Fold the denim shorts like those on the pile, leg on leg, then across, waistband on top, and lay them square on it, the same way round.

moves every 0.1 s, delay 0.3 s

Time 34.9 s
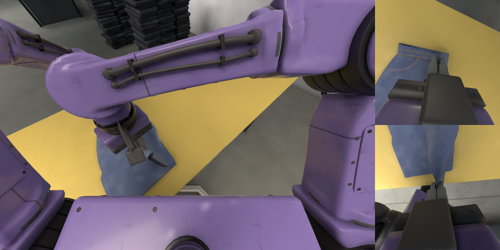C559 R465587282499600498570502571006e549520285 L403608361481590540569483570007e433511273 E500558

R509500504500504500500 L520499512501504500500 B500500520
R510500505500504500500 L522500512500504500500 B500500521
R510499505500505500500 L523500513500505500500 B500500522
R511500504500505500500 L525500514500505500500 B500500523
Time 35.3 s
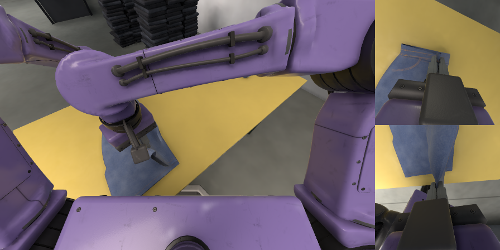C559 R468587284499600498573502568006e552520285 L409608365482589541572483568007e435512275 E500558

R512499504500505500500 L526500514500505500500 B500500524
R513500504500505499500 L528499515500505500500 B500500525
R513500505500505499500 L529499515500505500500 B500500525
R513500505500506500500e513499500 L531499515501506500500 B500500525
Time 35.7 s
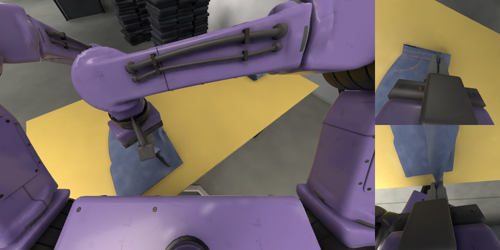C559 R472587285498600498577503564006e556519284 L417608370485589542575483563007e438513277 E500558

R514499504500506500500e514500500 L532500514500506500500 B500500525
R514499504500506500500 L533500514500506500500 B500500526
R515499504500506500500 L533499514500506500500 B500500526
R514500504500506500500 L533500513500506500500 B500500525
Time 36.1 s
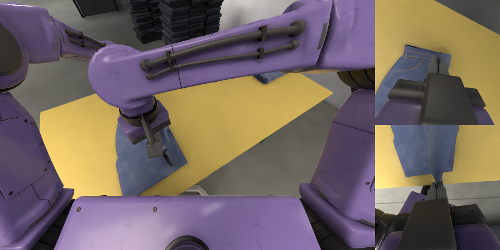C559 R476587287498600498581502559006e560518283 L427608375487589543579483558007e441516280 E500558

R514500503500506500500 L533500512501506500500 B500500525
R515500503500506500500 L534500512501506500500 B500500524
R515499503500506500500 L534500511500506499500 B500500524
R515499503500506499500 L533499510500506499500 B500500522
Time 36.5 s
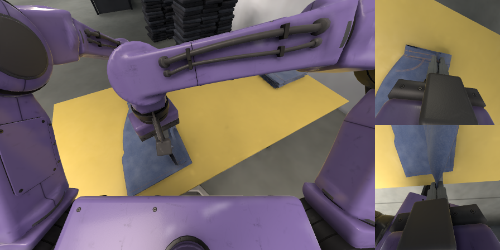C559 R481587289498600498585502553006e565518283 L438608380490589544583483553007e445518283 E500558

R514500502500505499500 L532499510500506499500 B500500522
R513500502500505499500e512500498 L531500509500505500500 B500500521
R513500501500505500500 L530500508500505500500 B500500520
R512499502500505500500 L530500507500505500500 B500500518
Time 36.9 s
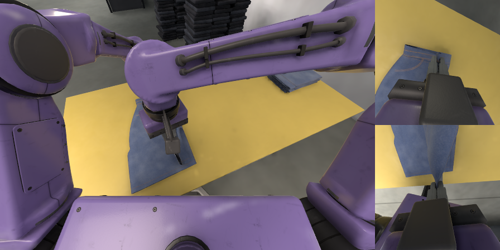C559 R486587290498600499589502546006e569517281 L450608384494590544587483547007e449521285 E500558

R512500501500505500500 L528499506501505500500 B500500516
R511500501500505500500 L527499505501505500500 B500500515
R510500500500504500500 L524500504500504500500 B499500514
R509499500500504500500 L522499504500504500500 B499500512
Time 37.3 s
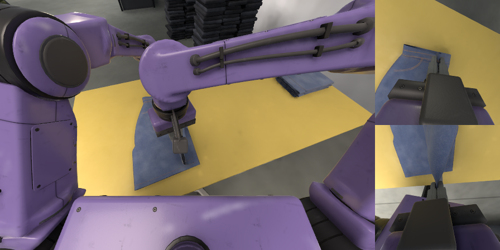C559 R490587290498600499591502541006e573517280 L460608387497590544590483541007e452523287 E500558

R508499500500503500500 L520500503500503500500 B500500510
R508499500500503500500 L518499503501503500500 B501500508
R507500501500502500500 L516501503500503500500 B500500507
R506500501500502500500 L513500503 B500500505
